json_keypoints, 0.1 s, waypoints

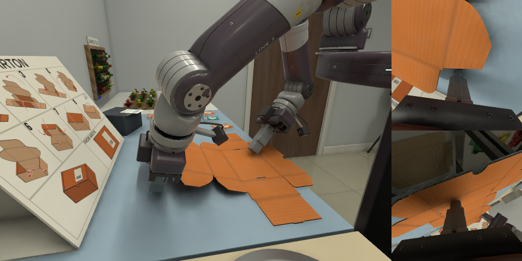R 396 -43 20, 69 29 -66, -12 95 30, 0. L 659 88 25, 24 -36 -90, 5 93 -36, 0. Base. Camera 640 441 258, -16 -93 -34, -99 17 -2
{"right": {"points": [312.4, -78.6, 98.7, 396.8, -52.8, 16.8, 394.3, -33.9, 22.7]}, "left": {"points": [630.9, 131.7, 133.4, 659.9, 97.5, 21.7, 659.0, 78.9, 28.9]}, "base": [0.0, 0.0, 0.000]}

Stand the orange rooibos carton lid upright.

{"right": {"points": [313.3, -78.7, 93.9, 396.2, -53.5, 10.2, 393.9, -34.5, 16.0]}, "left": {"points": [622.9, 120.6, 135.1, 651.7, 78.3, 26.0, 650.6, 60.3, 34.6]}, "base": [0.5, 0.2, -0.001]}
